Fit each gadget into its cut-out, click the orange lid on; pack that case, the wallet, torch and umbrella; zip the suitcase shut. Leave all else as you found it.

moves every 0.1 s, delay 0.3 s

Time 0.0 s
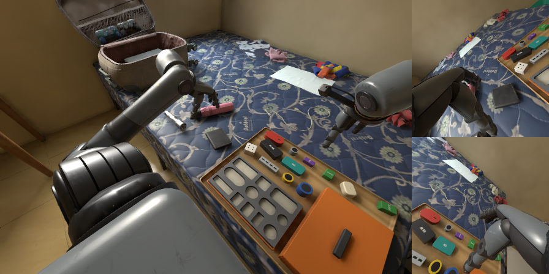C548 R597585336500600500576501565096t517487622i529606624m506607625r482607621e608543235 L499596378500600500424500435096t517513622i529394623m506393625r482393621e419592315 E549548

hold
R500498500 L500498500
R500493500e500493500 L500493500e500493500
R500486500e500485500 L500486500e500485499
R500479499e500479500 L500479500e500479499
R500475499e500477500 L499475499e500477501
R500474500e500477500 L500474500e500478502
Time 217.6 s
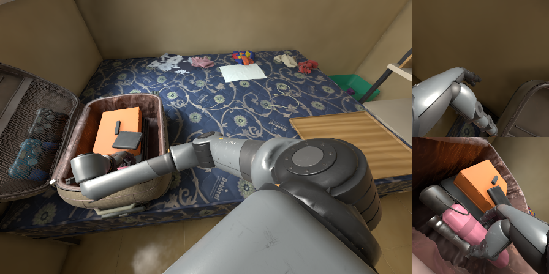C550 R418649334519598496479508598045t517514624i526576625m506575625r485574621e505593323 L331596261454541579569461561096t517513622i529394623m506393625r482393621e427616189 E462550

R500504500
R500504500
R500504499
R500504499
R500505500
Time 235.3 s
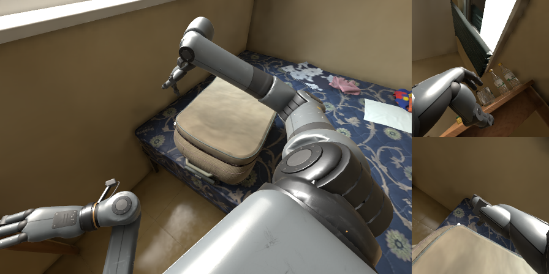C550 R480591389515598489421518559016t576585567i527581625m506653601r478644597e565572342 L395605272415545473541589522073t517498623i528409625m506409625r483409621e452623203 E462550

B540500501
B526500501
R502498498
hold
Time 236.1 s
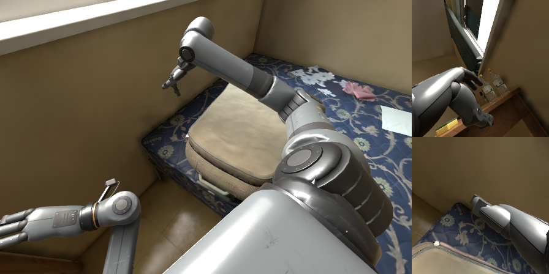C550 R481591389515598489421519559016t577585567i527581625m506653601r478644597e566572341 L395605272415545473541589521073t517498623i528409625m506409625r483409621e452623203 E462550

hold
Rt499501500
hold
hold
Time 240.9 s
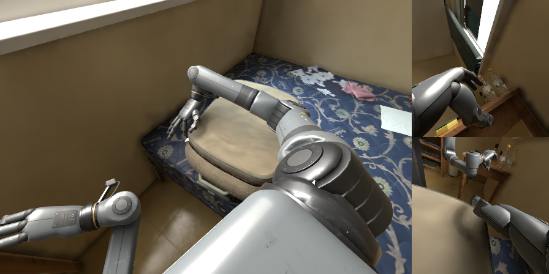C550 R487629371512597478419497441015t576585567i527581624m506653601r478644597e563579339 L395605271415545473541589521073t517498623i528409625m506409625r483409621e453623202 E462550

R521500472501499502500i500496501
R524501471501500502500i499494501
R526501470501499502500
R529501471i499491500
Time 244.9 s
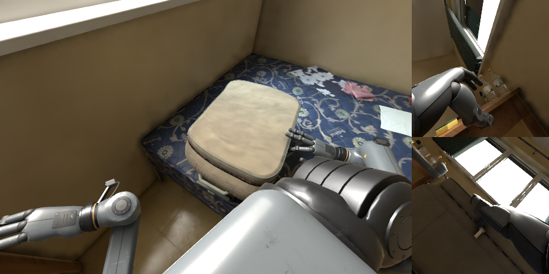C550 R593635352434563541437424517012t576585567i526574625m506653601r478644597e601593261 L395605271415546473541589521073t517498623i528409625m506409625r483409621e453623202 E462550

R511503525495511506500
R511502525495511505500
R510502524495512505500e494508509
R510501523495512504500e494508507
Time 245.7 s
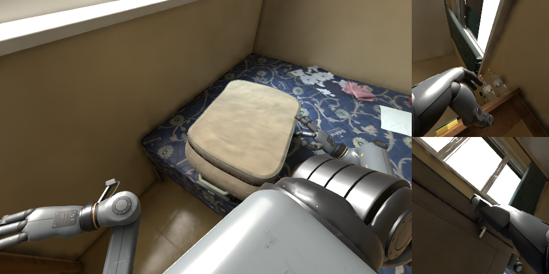C550 R604636370439559553462419545010t576585567i526571625m506653601r478644597e598598270 L395605271415546473541589521073t517498623i528409625m506409625r483409621e453623202 E462550

R509500523492511504500
R509500523493511504500
R510500524493511504500
R510499524492510503500
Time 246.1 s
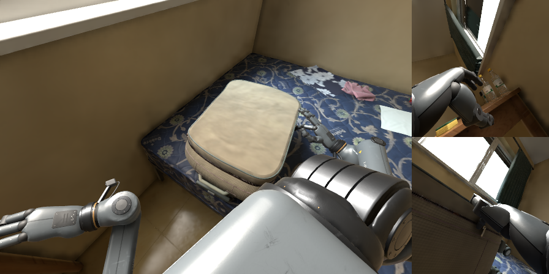C550 R609636379444560556476423558010t576585567i526570625m506653601r478644597e598598272 L395605271415545473541589521073t517498623i528409625m506409625r483409621e453623202 E462550

R509499522491509502500e507491507
R507499518492507502500e508490506
R503499510
R500500505498501500500
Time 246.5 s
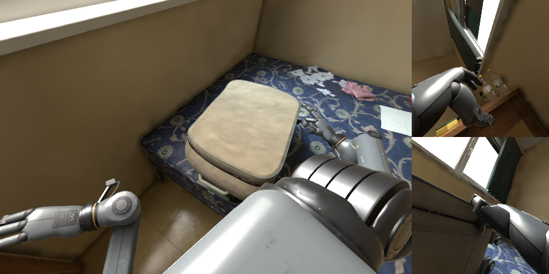C550 R614636388449564557489429570010t576586567i526570625m506653601r478644597e600595275 L395605271415545473541589521073t517498623i528409625m506409625r483409621e453623202 E462550

R498500502t501499500
hold
hold
R502500507496502501500
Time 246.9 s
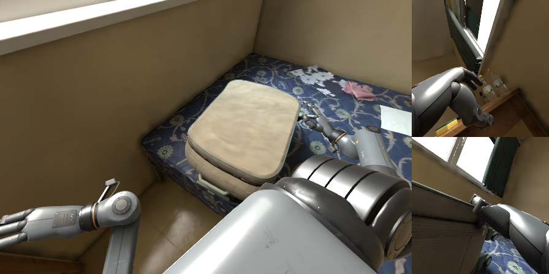C550 R615636390450566556492432573010t576585567i526571625m506653601r478644597e601594276 L395605271415545473541589521073t517498623i528409625m506409625r483409621e453623202 E462550

R506499513491505502500
R508498519487506503500
R508497522484507504500
R506497523483508504500
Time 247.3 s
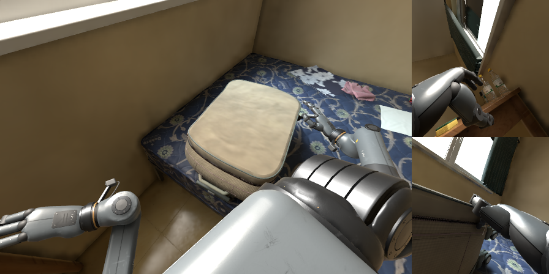C550 R617636392450567554495435576011t577585567i526571625m506653601r478644597e602593277 L395605271415545473541589521073t517498623i528409625m506409625r483409621e453623202 E462550

R503496524484507504500
R499496526486507504500
R495495528486507503500
R490495528487507502500e504471527
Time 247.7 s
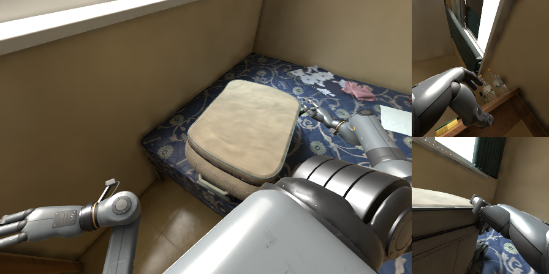C550 R620635401450576541508457590010t577585567i526570625m506653601r478644597e607582285 L395605271415545473541589521073t517498623i528409625m506409625r483409621e453623202 E462550

R484495528489506500500e502470529
R477495530488505498500 L499501500
R472494530487505497500
R468494529488504496500 L498501499
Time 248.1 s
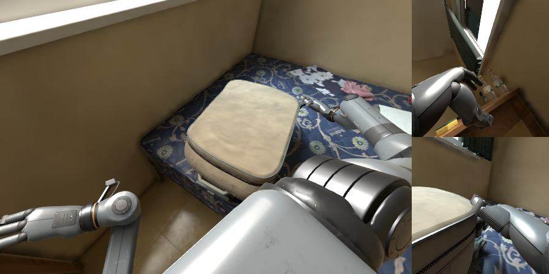C550 R619634411452582532520475595010t577585567i526570624m506653601r478644597e608570296 L395605271415545473541589521073t517498623i528409625m506409625r483409621e452623202 E462550

R468494527489503495500t499501500
R467495525492503495500
R468496523495503495500
R469497520497503495500 L499501500
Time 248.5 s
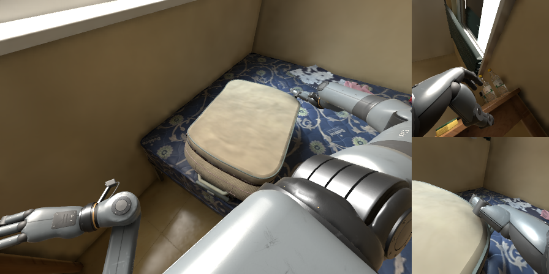C550 R610632423459589520528491596015t577585567i527580625m506653601r478644597e604556311 L395605271415545473541589521073t517498623i528409625m506409625r483409621e452623202 E462550

R470498520498503495500i499492499
R472499518499503495500i499491499 L500500501
R470500517500503495500i499490499
R466500517501502496500
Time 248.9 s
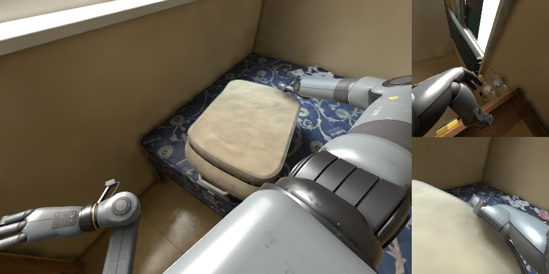C550 R600631432467593517534495594015t576585567i527581625m506653601r478644597e597548321 L395605271415545473541589521073t517498623i528409625m506409625r483409621e452623202 E462550

R465500516501502496500
R465500515501501497500
R463500515501500497500
R463500514500499498500i499489499
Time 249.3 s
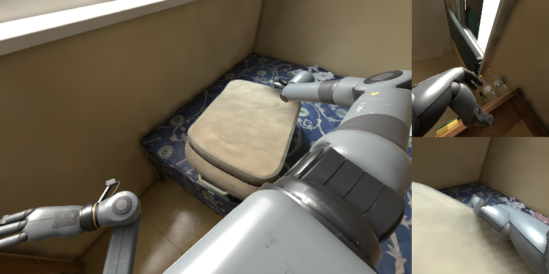C550 R591631438474595518539493592015t576585567i527580625m506653601r478644597e594549324 L395605271415545473541589521073t517498623i528409625m506409625r483409621e452623202 E462550

R464500513
R465500513500498499500
R464500512499497499500i499488499
R465500512499497499500
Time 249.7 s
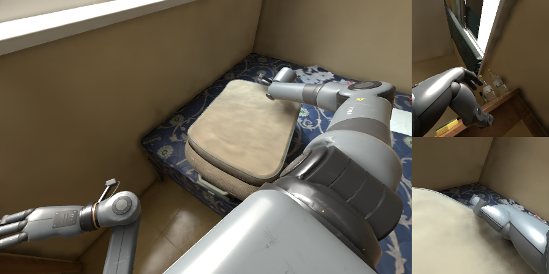C550 R577631446479596519541491591015t576585567i527581625m506653601r478644597e589558329 L395605271415545473541589521073t517498623i528409625m506409625r483409621e452623202 E462550

R465500512499496499500
R465500511499496499500
R465500511499495499500
R466500510499494500500
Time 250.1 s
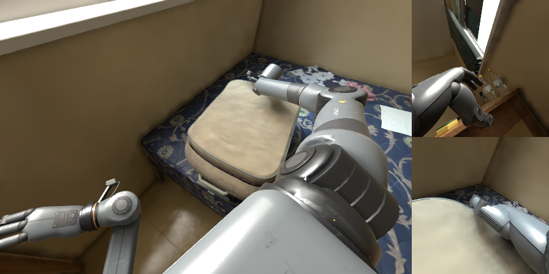C550 R565631452480597516539492592015t576585567i527581625m506653601r478644597e581564334 L395605271415545473541589521073t517498623i528409625m506409625r483409621e452623202 E462550

R466499508499494500500
R470500504499495500500
R473501500498495500500t501499500e489498505
R473500497498494501500i499488498
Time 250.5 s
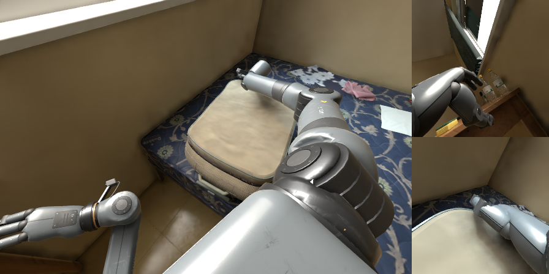C550 R554631457481597514534493594015t576586567i527580625m506653601r478644597e571567339 L395605271415545473541589521073t517498623i528409625m506409625r483409621e453623202 E462550

R472499494499494501500
R474500492499495500500i499486499
R482500492499496500500
R486501493i499487499 L500500499
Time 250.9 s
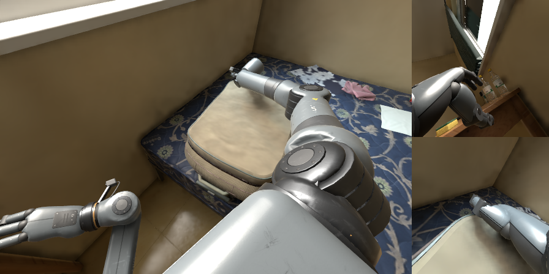C550 R544630456479597511528496596016t577585567i527582625m506653601r478644597e568567341 L395605271415545473541589521073t517498623i528409625m506409625r483409621e453623202 E462550

hold
hold
R488501496
L499500498
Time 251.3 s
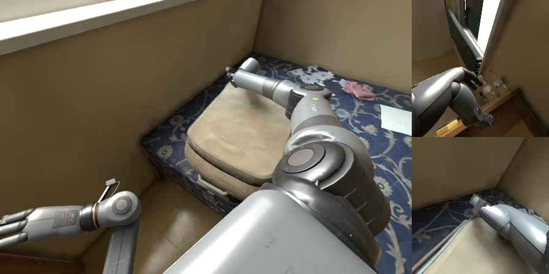C550 R541630455480598509527496596018t577585567i527585625m506653601r478644597e568567340 L395605271415545473541589521073t517498623i528409625m506409625r483409621e452623202 E462550

hold
R488501497
R490498502501498501500
R492494509502498501500
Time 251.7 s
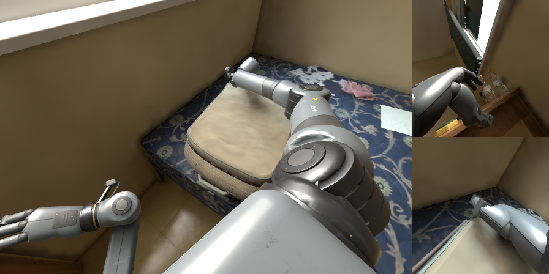C550 R541630455480598509527497596018t577585567i527585625m506653601r478644597e568567341 L395605271415545473541589521073t517498623i528409625m506409625r483409621e452623201 E462550

R491482510
R490468506
R488460503
R498462502t499501500 L499500500
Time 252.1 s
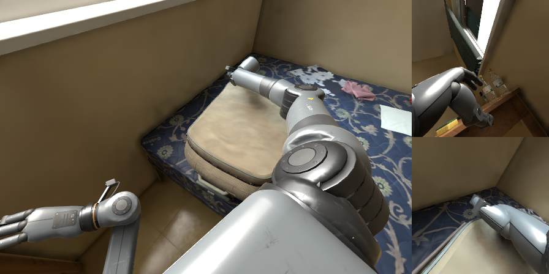C550 R542628458480598510528496596013t577584567i526575625m506653601r478644597e564567342 L395605271415545473541589521073t517498623i528409625m506409625r483409621e452623201 E462550

R501470502500499501500 L501500502
R503478501
R501487500 L501500501
hold
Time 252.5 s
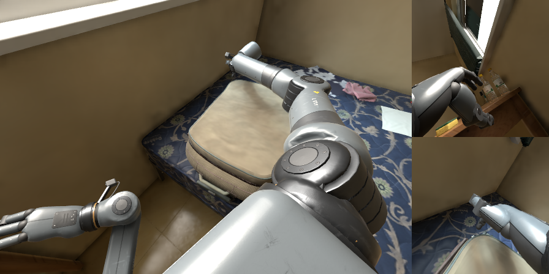C550 R540612460479597510526495597010t576585567i526569624m506653601r478644597e567561343 L395605271415545473541589521073t517498623i528409625m506409625r483409621e453623202 E462550

R499500500 L500500500
R498501501 L499500499
hold
R498499500 L499500498
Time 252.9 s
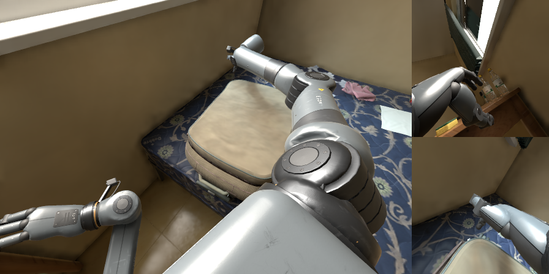C550 R540609460478597510525495597009t576585567i526569624m506653601r478644597e567559343 L396605272415545473541589521073t517498623i528409625m506409625r483409621e453623203 E462550

L500500499
hold
hold
R500491492t506485513i502517501m500454524r505452524
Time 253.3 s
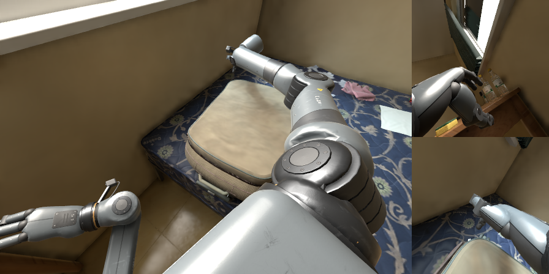C550 R539609460478597510525495597009t576585567i526569624m506653601r478644597e567560343 L395605271415546473541589521073t517498623i528409625m506409625r483409621e453623202 E462550

R500481483t503465532i502522501m500440524r505448524
R501474472t486444547i502522501m500458516r503469515e535476484
R501472464t453429545i502520499r501495503
R501476458t442433525i502518497m500508498r499507500
R501481454t454450505i502518494m500513496r499512496
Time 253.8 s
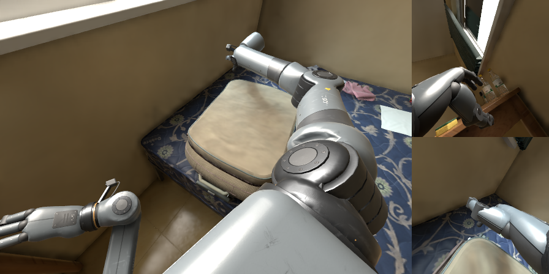C550 R539604455479597511525495597016t582564588i527587625m506606625r483601620e576554339 L395605271415545473541589521073t517498623i528409625m506409625r483409621e453623202 E462550

R501487453t476465492i502515493m500513494r499511495
R500490454t490476489i502518489m500516490r498518489
R500493463t495480487i502515489m500514490r498517488
R500496475t497487490i501511491m500510492
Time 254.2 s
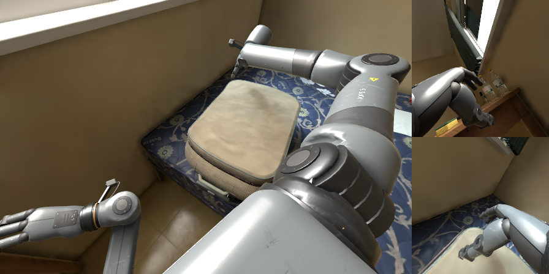C550 R540594437479597511525494597096t524489622i529609621m506611623r482610619e590536327 L395606271415545473541589521073t517498623i528409625m506409625r483409621e453623202 E462550

R500499487i501508493m500509493r499508493
Rm500506495
hold
Rt499499498
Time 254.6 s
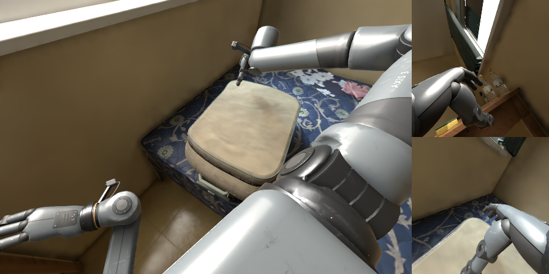C550 R540592423479597511525495597096t518470614i531626609m506626612r480628606e591522319 L395606271415545473541589521073t517498623i528409625m506409625r483409621e453623202 E462550

hold
hold
hold
hold
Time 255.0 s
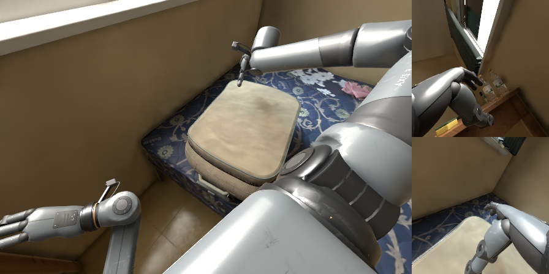C550 R540592423478597510525496597096t517463607i532630606m506631608r480631604e591522319 L395606271415545473541589521073t517498623i528409625m506409625r483409621e453623202 E462550

hold
hold
hold
hold
